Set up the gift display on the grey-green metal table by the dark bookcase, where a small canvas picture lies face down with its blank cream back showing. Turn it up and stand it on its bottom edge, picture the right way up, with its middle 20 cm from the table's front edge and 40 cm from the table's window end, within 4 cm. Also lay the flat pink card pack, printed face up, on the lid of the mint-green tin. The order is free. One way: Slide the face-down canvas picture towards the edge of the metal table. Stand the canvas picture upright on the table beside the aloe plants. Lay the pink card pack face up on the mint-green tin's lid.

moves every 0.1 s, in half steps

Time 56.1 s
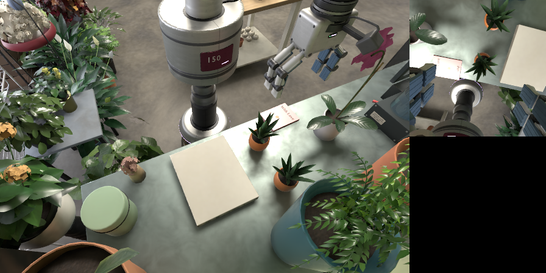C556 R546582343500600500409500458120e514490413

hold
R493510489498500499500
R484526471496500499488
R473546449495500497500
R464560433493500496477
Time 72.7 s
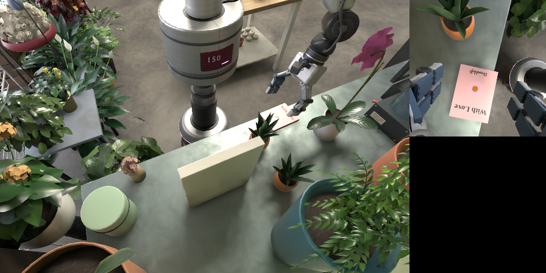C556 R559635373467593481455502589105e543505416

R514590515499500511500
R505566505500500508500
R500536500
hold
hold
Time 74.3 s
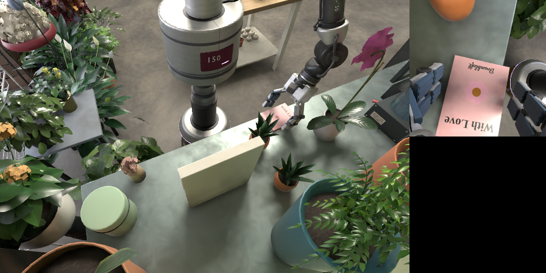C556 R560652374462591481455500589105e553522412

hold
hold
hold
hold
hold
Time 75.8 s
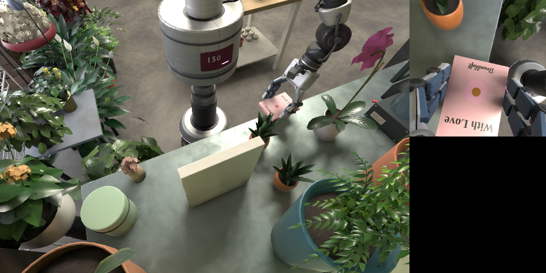C556 R557641378462591481455500589089e549512416

R482486517500498500500
R458472531
R427460531500498500500
R404460518500498500500
R391466495500496500500
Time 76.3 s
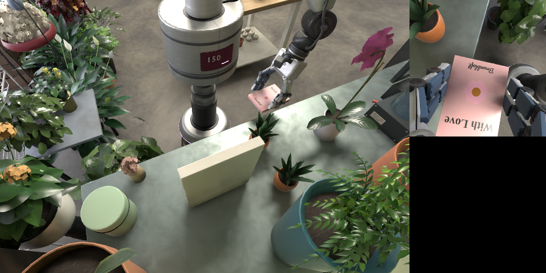C556 R544634383463591480453500588089e541502419

R389472477
R391478462500498502500
R395480451500498502500
R400482441499496502500
R403482434499496502500
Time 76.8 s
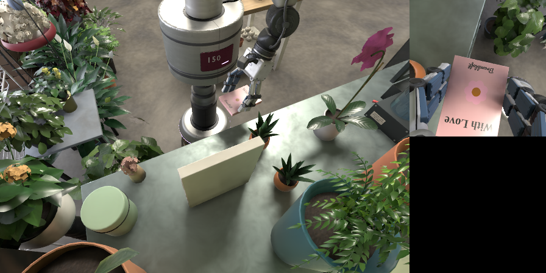C556 R517629373464591480451500587089e523494413

R406482429499496502500
R408482424
R411482419498496500500
R413482417
R414480415499496502500
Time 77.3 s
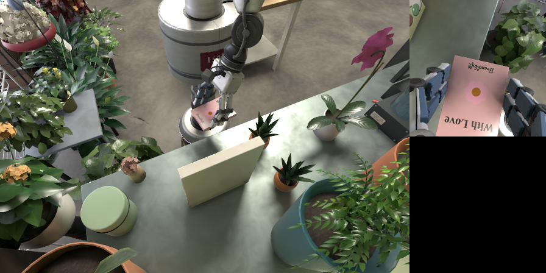C556 R494624355465591478448500585089e506493406

R418480412499496502500
R421480411
R421480409500496500500
R422482406
R422482404498496500500
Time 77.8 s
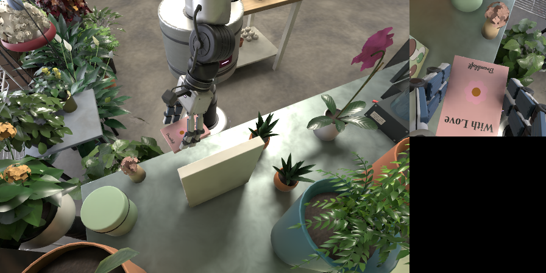C556 R473620332465591478445499584089e494498399

R424482406498496500500
R427482407498496500500
R429484407498496500500
R428486405498496500500
R428490405498496500500
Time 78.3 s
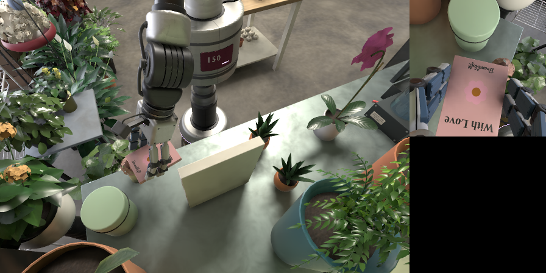C556 R455616309466591477443500582089e483509390

R426494403
R425502408498496500500
R428510413
R437518431498496500500
R448524449
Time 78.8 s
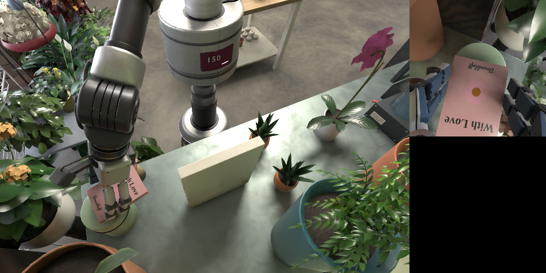C556 R436617287467591476441500580089e473534380

R470524471
R486518487
R497514495
R497512497
R499510496
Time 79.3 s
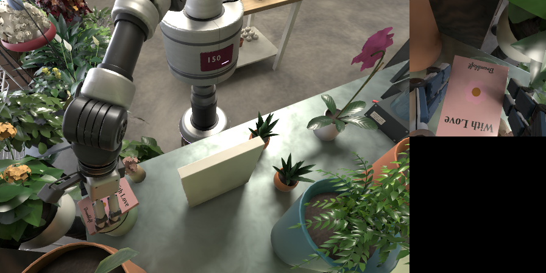C556 R432621283466591475440500580089e471546377

R500504498
hold
hold
R502502500500500500514
hold
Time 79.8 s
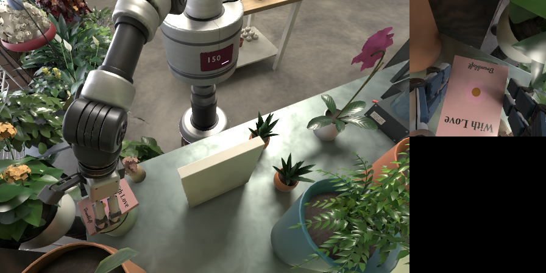C556 R432622283466591475440500580090e471547377

hold
hold
hold
hold
R500486502
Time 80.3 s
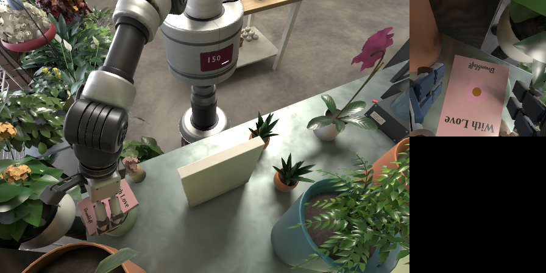C556 R432622283466591475440500580103e471547377

R504462507
R511436520498500500508
R522422538
R525416551500500498516
R524418560
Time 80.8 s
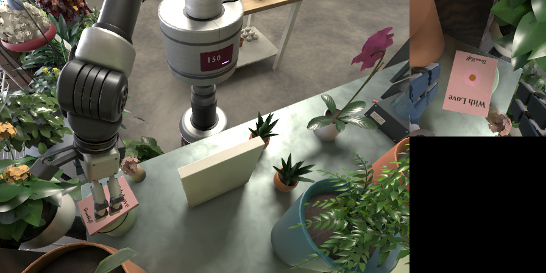C556 R435607289466590474440501580115e473525383

R515430558502500500500
R504446548
R498466532
R495484514
hold
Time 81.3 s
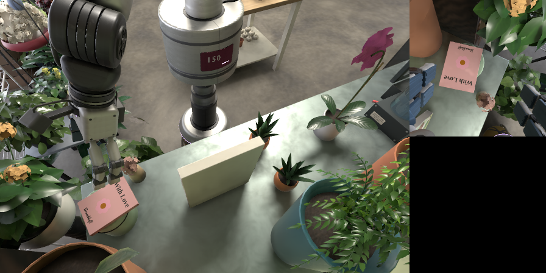C556 R437594299466591474440501580120e475509392

hold
R500502500
hold
hold
hold
